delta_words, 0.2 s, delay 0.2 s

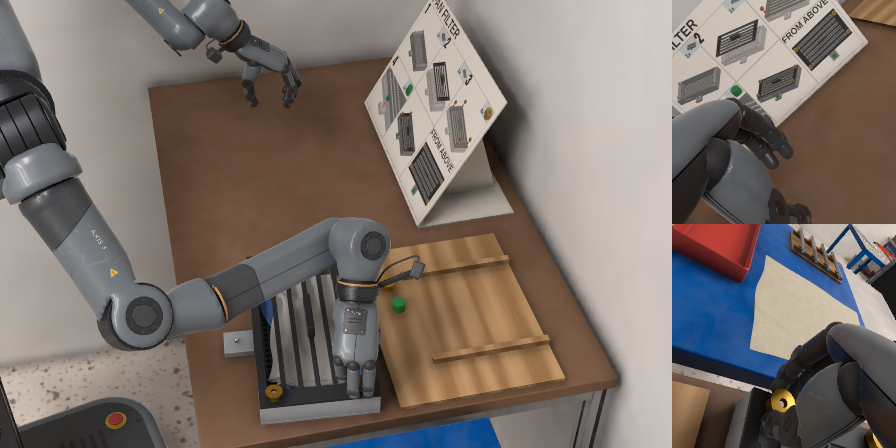R 32 1245 1048, 1 100 0, -14 1 -99, 16, tips 20 30 123, 25 64 124, 6 60 125, -14 43 56. L -138 1152 1680, -2 100 1, -99 -2 -11, 46, tips 17 -16 124, 26 -78 125, 6 -78 125, -15 -78 121. Base. Camera 1307, -1 66 75, 100 1 0

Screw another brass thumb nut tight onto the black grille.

R left 1 up 8 away 5 ccw 13 open 4t500497500i500502500m500502500r500500500 L away 1 tipaway 0 open 1t500501500i500500500m500499499r500500500 B500500500
